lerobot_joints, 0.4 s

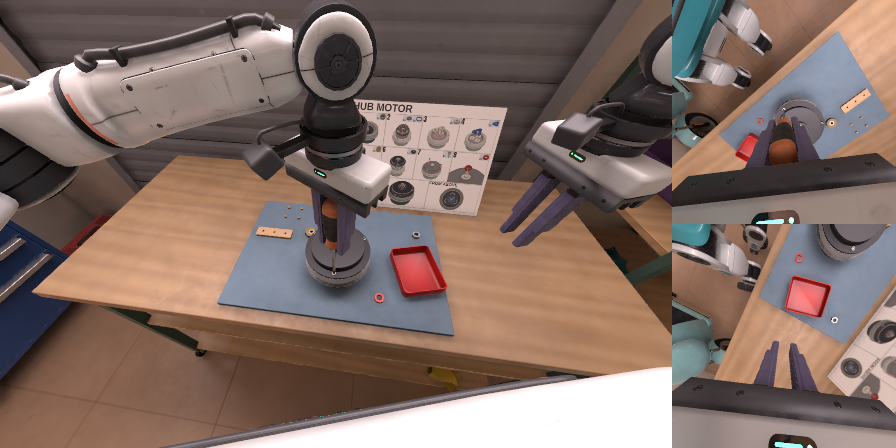R joints 99 80 -79 122 102 -105 -50, 342 -353 210, 0 1 -100, 100 7 0, 20. L joints 97 6 -80 96 98 -100 -136, 373 -41 206, 1 0 -100, 73 68 0, 29. Torso joints 384. Base. Head -8 49. Camera 147 -11 510, 65 -9 -75, -14 -99 0
{"right_j1.pos": 99.2, "right_j2.pos": 79.7, "right_j3.pos": -79.5, "right_j4.pos": 122.5, "right_j5.pos": 102.4, "right_j6.pos": -105.3, "right_j7.pos": -49.7, "right_grip.pos": 16, "left_j1.pos": 97.0, "left_j2.pos": 6.1, "left_j3.pos": -79.9, "left_j4.pos": 95.8, "left_j5.pos": 97.8, "left_j6.pos": -100.1, "left_j7.pos": -136.2, "left_grip.pos": 22, "t1.pos": 384.3, "forward.pos": 0.0, "left.pos": 0.0, "turn_left.pos": 0.0, "pan.pos": -8.2, "tilt.pos": 49.0}

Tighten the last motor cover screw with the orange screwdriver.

{"right_j1.pos": 99.2, "right_j2.pos": 79.8, "right_j3.pos": -79.5, "right_j4.pos": 122.5, "right_j5.pos": 102.5, "right_j6.pos": -105.3, "right_j7.pos": -49.6, "right_grip.pos": 16, "left_j1.pos": 97.2, "left_j2.pos": 6.0, "left_j3.pos": -79.7, "left_j4.pos": 95.7, "left_j5.pos": 98.1, "left_j6.pos": -100.3, "left_j7.pos": -134.0, "left_grip.pos": 0, "t1.pos": 384.1, "forward.pos": -0.1, "left.pos": 0.0, "turn_left.pos": 0.0, "pan.pos": -8.2, "tilt.pos": 49.0}
